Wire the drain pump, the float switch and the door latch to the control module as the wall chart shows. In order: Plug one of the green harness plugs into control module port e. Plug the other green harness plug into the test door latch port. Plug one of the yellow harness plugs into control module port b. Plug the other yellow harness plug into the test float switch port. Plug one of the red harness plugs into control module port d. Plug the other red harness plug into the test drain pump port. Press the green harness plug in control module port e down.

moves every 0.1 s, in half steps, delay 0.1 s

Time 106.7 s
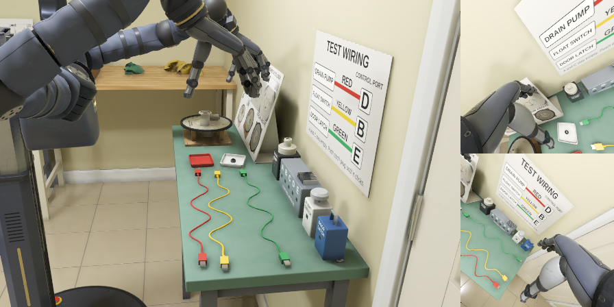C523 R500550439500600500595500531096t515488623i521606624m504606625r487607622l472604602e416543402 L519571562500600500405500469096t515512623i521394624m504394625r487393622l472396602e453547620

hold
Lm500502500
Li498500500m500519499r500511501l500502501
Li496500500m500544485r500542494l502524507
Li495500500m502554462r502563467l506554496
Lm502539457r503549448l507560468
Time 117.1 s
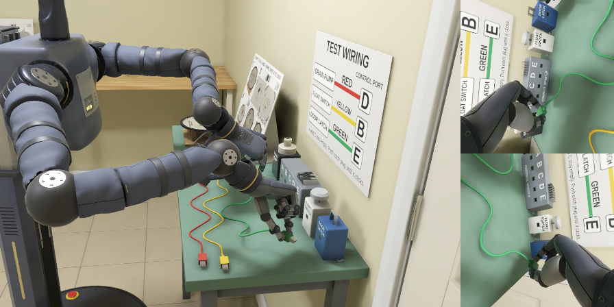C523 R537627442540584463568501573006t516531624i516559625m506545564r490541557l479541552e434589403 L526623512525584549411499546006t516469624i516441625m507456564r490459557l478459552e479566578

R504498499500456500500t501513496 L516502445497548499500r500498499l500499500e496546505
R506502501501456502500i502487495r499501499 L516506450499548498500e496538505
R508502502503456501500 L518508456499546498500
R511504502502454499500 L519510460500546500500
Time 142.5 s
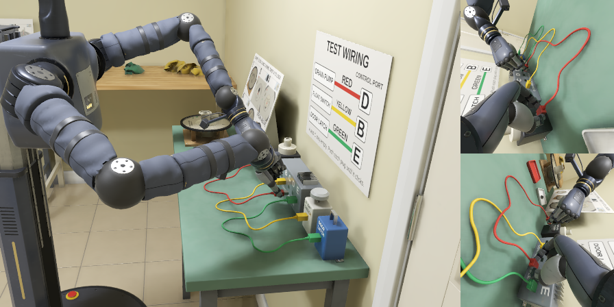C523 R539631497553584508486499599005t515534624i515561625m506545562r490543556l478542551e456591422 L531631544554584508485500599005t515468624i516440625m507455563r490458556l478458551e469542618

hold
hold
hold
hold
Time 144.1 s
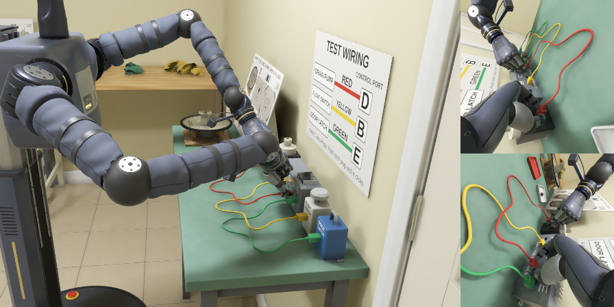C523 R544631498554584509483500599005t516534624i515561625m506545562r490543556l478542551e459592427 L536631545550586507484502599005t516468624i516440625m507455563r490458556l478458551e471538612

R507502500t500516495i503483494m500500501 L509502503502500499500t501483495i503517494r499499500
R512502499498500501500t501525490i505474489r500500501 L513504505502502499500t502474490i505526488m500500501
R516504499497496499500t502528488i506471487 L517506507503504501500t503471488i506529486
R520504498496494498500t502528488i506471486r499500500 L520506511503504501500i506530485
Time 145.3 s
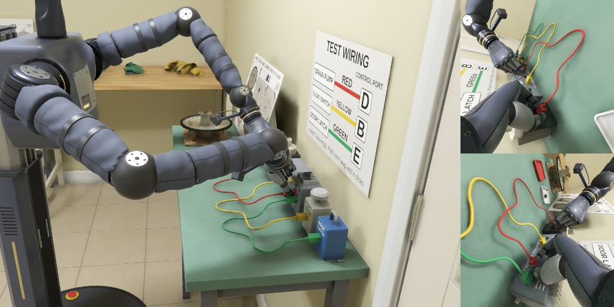C523 R546631497553584510476504597003t518536623i515562625m506545563r490543556l478542551e463591431 L538631546550586506492498600004t518466624i515440625m507455562r490457556l478458551e472537607

R525508497 L528510512
L525510512
R514506500504510499500 L515508507498488497500
R503504501510518500500e483500475 L503504501493480497500
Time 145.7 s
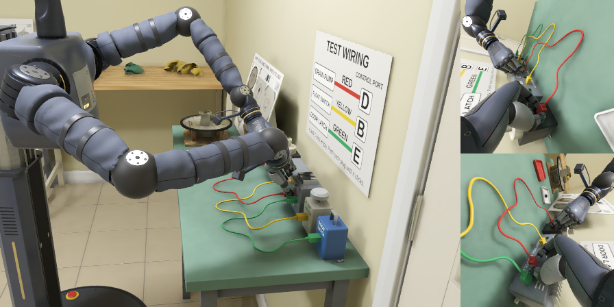C523 R546631498553584509476504597003t519536623i515562625m506545563r490543556l478542551e463591431 L538631546551586506492498600004t518466624i516440625m507455562r490457556l478458551e472537607

R496502501508516502500 L496502498493484497500t502472487
R492500503 L494500495494492499500
L495500496
Rt504528487i506471487m500500499 L496500498500500500500
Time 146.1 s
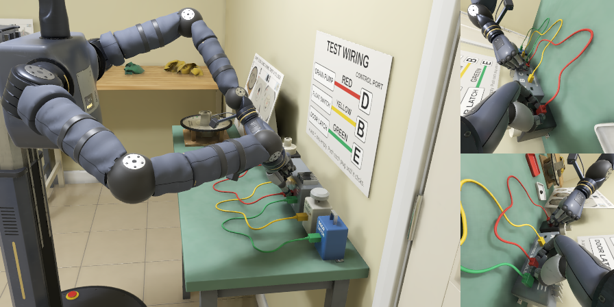C523 R545631498554584508484500599003t516535623i515561625m506545563r490543556l478542551e461591427 L538631545551586507482502598004t515467624i516440625m507455562r490457556l478458551e471537611

R506500501500498500500 L505502504503504501500t505470487i506529486
R513502498497496499500 L512504506503506501500
R513502498497496499500 L513504508
hold
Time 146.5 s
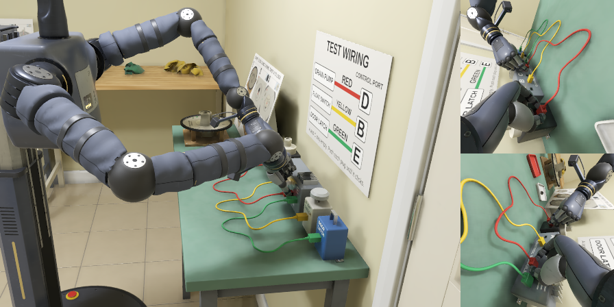C523 R546631498553584509482501598003t517535623i515561625m506545562r490543556l478542551e461591428 L538631545551586506485501599004t516467624i516440625m507455562r490457556l478458551e471537610

hold
R507502500502502499500t502522491i504478491 L508504504t503477491i504523491
R504502499502504499500t501508498i501492498 L504504502500496500500t501492498i501508498
R502502499503506501500t500499500i500501500 L500504500498494501500t500501500i499499500
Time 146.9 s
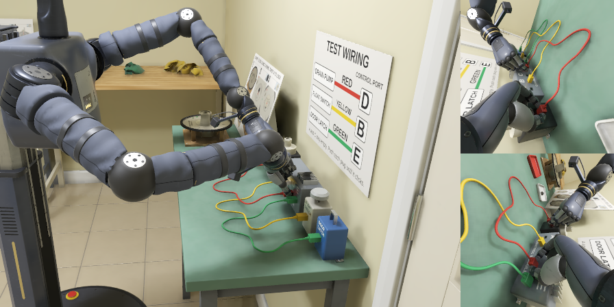C523 R546631498554584509482500598004t517535623i515562625m506545562r490543556l478542551e461591429 L538631545551586507485501599004t517467624i518440626m507455562r490457556l478458551e471537610

R500502500t500498500i500502500 L499504498t499502500i498498500
Rt500497500i500503500 L500502500499498498500t500503500i499497500
R497498499 L497498499t500504500i499497500
R485484496500502500500t500498500 L483484500500498500500t500505500i499495499m500501505r500500503l501502503
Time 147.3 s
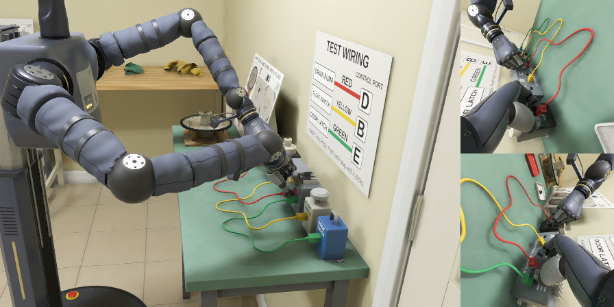C523 R546631498553584509484499599008t517532624i515565625m506545562r490543556l478542551e461591428 L538631545551586507483502598009t516470624i516437626m507455562r490457556l478458551e471537610

R470466489500506500500 L468464500500494500500t499504500m500501504r500501504l500501503
R455450480502520499500t500498500m500500502r500499501l500499501 L453448503500482500500m500501507r500502507l500502505e472434495
R444442475500532500500t499498500m500497504r500499502l500500503 L441440507500468500500i500499500r500501504e464420486
R439436472500540500500t499498501m500499507r500498506l500499504 L434436509500460500500m500499504r500499503e458418488
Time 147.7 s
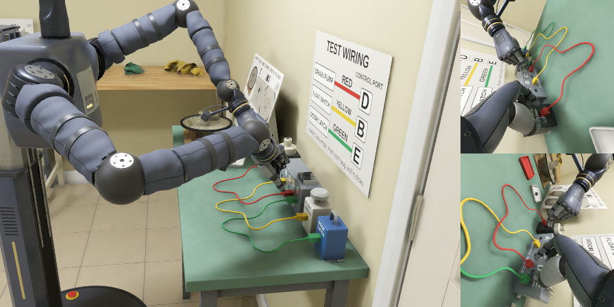C523 R539624495554584504495499600010t517530624i515566625m506545563r490542557l478542551e457588421 L531623546550586511474503596015t515474624i515432625m507457569r490459562l478460556e467529611

R438434467500542500500t499498501m500498506r500499504l501497504 L431436516501458502500m499499503r500500502l501500502e456430499
R443438467500536500500t499499500m500500507l501498505 L436440520501464502500r500500502e457448515
R450446469501528502500r500500502 L442448521501472502500m500500502l501500502e462466526
R459456472501518502500t499500500 L449456518501480502500m500500502r500500501e467478530
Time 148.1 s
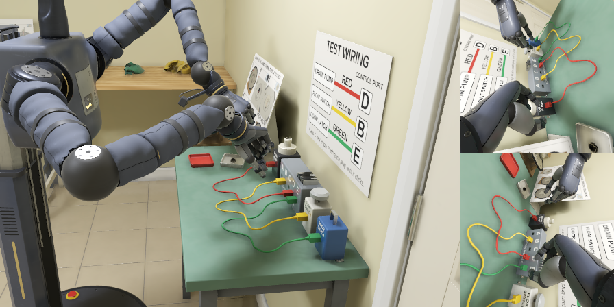C523 R526610487554583488522499598011t516528624i515566625m507543572r490541561l479539557e447580410 L516610550545586525448503585016t515475624i515432625m506456572r490459564l479461558e458515612

R467464477500512500500r500500502l500500502 L460464513503488501500r500501501l500500501e473486528
R480480485m500501501r500500502 L477480506m500500501e484494516
Rr500500502 L492494503500498500500r500501501e495498503
Rr500500502 L500502500e500498500
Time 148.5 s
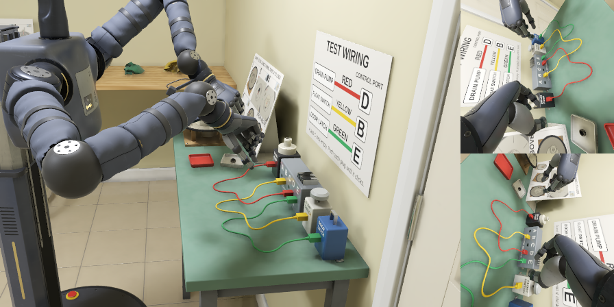C523 R520604483553583485529499596012t515528624i515566625m507543574r490541564l478539560e442577405 L509604552543586529442502581016t515475624i515432625m506456574r490460566l478461559e453512617

Le502500499
Rr500499501
hold
hold
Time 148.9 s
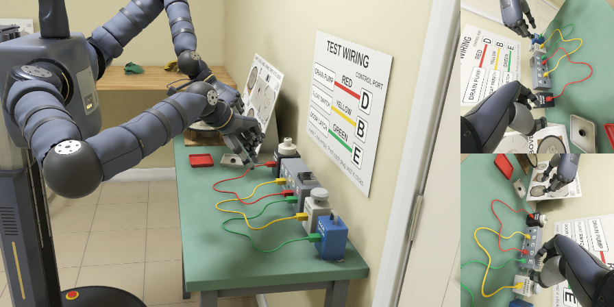C523 R520604483553584485529499596012t515528624i515566625m507544574r490540566l478539560e442577405 L509604552543586529441502581016t515475624i515432625m506456574r490460566l478461559e453512617

hold
hold
hold
hold
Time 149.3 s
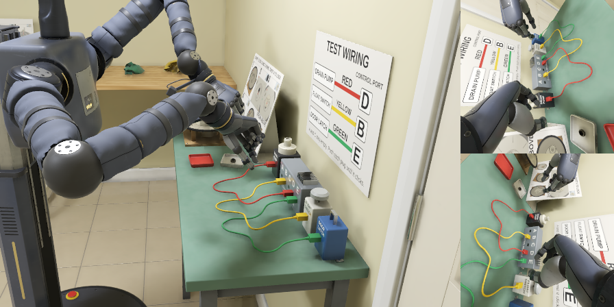C523 R520604483553584485529499596012t515528624i515566625m507544574r490540566l478539560e442577405 L509604552543586529441502581016t515475624i515432625m506456574r490460566l478461559e453512617

hold
hold
hold
hold
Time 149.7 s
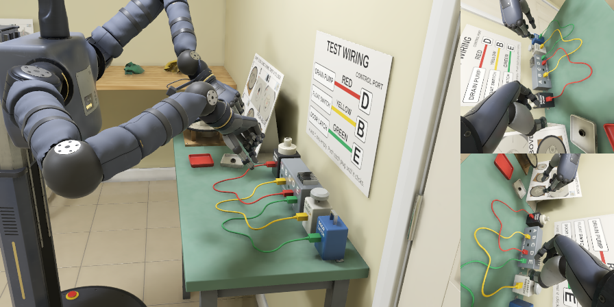C523 R520604483553584485529499596012t515528624i515566625m507544574r490540566l478539560e442577405 L509604552543586529441502581016t515475624i515432625m506456574r490460566l478461559e453512617

done
